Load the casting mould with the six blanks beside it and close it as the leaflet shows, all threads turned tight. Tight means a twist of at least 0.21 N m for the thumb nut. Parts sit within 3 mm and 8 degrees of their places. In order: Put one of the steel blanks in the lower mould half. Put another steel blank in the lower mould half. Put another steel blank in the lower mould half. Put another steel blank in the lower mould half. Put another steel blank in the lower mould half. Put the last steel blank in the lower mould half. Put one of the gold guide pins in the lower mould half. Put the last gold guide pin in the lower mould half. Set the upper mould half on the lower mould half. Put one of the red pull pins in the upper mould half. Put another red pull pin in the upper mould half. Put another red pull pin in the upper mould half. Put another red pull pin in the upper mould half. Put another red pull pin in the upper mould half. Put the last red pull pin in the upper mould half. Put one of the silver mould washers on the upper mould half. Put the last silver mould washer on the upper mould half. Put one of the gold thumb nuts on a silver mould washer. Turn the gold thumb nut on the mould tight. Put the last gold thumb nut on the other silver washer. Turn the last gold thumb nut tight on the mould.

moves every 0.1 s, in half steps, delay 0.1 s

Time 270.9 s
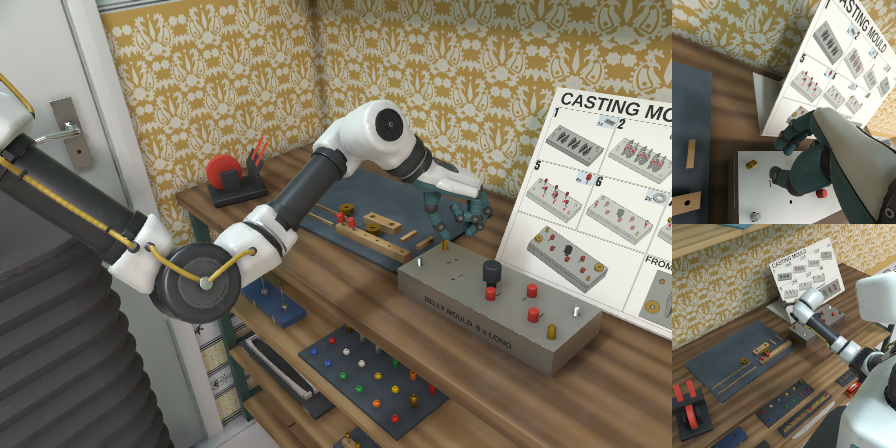C529 R537611433508600500599492515022t515529625i524565625m506565625r490540566l478539559e447592384

R435492576498456499500
R430492571498456499500
R424492565498458499500
R419494559498460501500
R414494555498462501500
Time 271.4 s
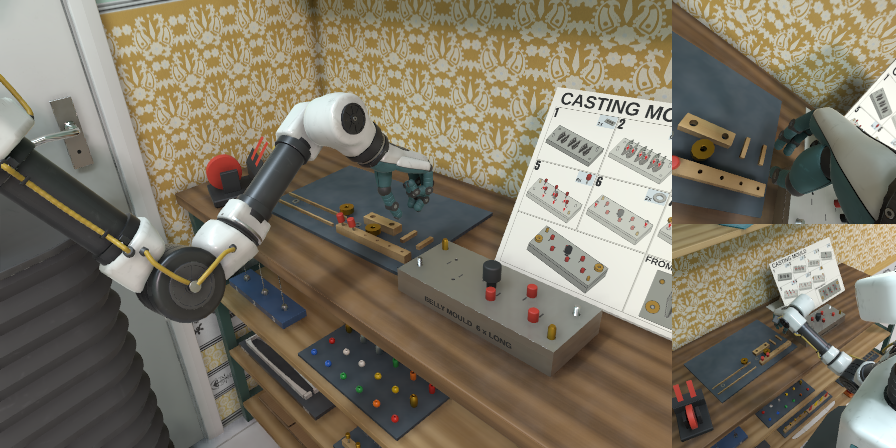C529 R517610455509600501582492556022t515529625i524565625m506565625r490540566l478539559e439597393

R415492553498462499500
R420494549498464499500
R430498543498468499500
R453510530499478502500
R478520512499490502500
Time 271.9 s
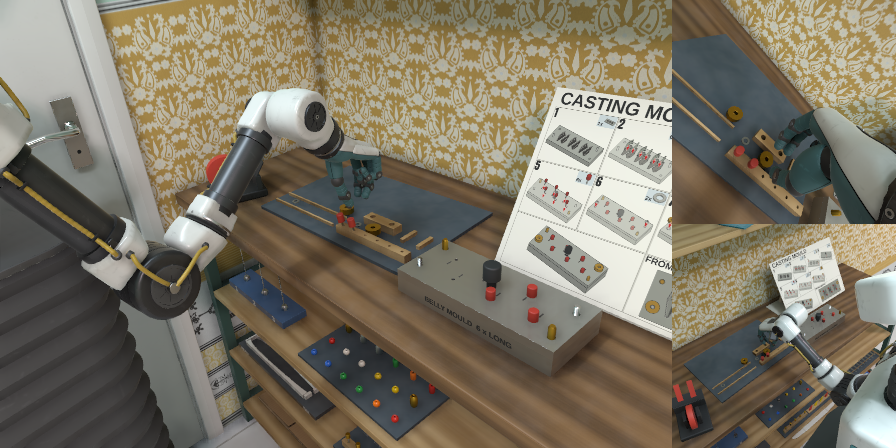C529 R497609468509600502560493580022t515529625i524565625m506565625r490540566l478539559e428602403

R493514502
hold
R498496499
hold
R496498499
R494510500500500494500
R494522500502500488500
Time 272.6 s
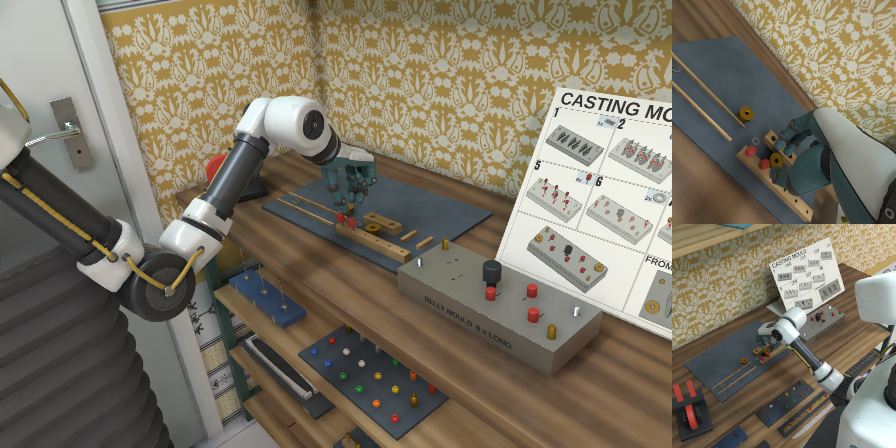C529 R495612469508600502558494581022t515529625i524565625m506565625r490540566l478539559e425603403

R491530501501500490500
R494530500500500494500
R496526499
R498520499
R498510499
